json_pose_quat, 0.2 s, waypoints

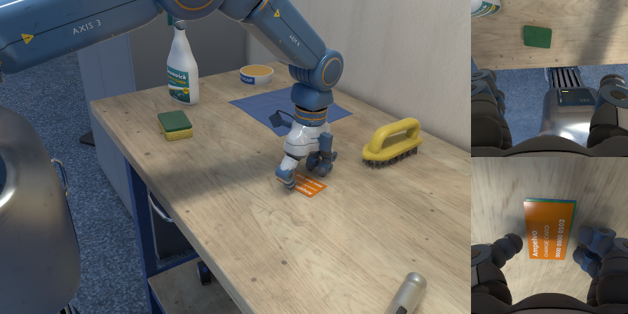R 603 -177 25, -2 -1 -100, 98 22 -2, 61, tips 0 -42 112, 15 41 113, -15 41 113. L 461 120 293, 0 0 -100, 0 -100 0, 115, tips 0 72 116, 15 -71 117, -15 -71 117. Camera 120 -706 493, 45 73 -52, 85 -52 0
{"right": {"position": [0.603, -0.177, 0.025], "rotation": [0.005, -0.626, -0.780, 0.009], "gripper": 0.061, "thumb": [0.000, -0.042, 0.112], "index": [0.015, 0.041, 0.113], "middle": [-0.015, 0.041, 0.113]}, "left": {"position": [0.461, 0.120, 0.293], "rotation": [0.000, -1.000, 0.000, 0.001], "gripper": 0.115, "thumb": [0.000, 0.072, 0.116], "index": [0.015, -0.071, 0.117], "middle": [-0.015, -0.071, 0.117]}}

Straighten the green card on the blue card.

{"right": {"position": [0.596, -0.178, 0.052], "gripper": 0.059, "thumb": [0.000, -0.042, 0.111], "index": [0.015, 0.041, 0.114]}, "left": {"position": [0.460, 0.120, 0.294]}}
